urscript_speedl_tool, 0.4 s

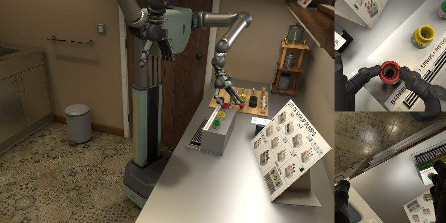R -37 307 1093, 0 100 0, 67 0 74, 126, tips 0 -75 145, 23 74 147, 0 74 147, -23 74 147. L 338 598 1329, 17 81 -55, -96 1 -29, 25, tips 0 22 144, 23 -84 143, 0 -20 146, -23 -78 145. Base. Camera 1626, 2 44 90, 100 -3 0

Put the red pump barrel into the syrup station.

speedl(in_tool([0.000, 0.000, 0.000, 0.00, 0.00, 0.00]), a=5) # right
rq_move(0) # right
set_thumb([0.000, 0.000, 0.000]) # right
set_index([0.000, 0.000, 0.000]) # right
set_middle([0.000, 0.000, 0.000]) # right
set_ring([0.000, 0.000, 0.000]) # right
speedl(in_tool([-0.013, 0.001, 0.019, 0.00, 0.00, 0.00]), a=5) # left
rq_move(235) # left
set_thumb([0.000, 0.000, 0.000]) # left
set_index([0.000, 0.000, 0.000]) # left
set_middle([0.000, 0.000, 0.000]) # left
set_ring([0.000, 0.000, 0.000]) # left
set_base([0.000, 0.000, 0.000])
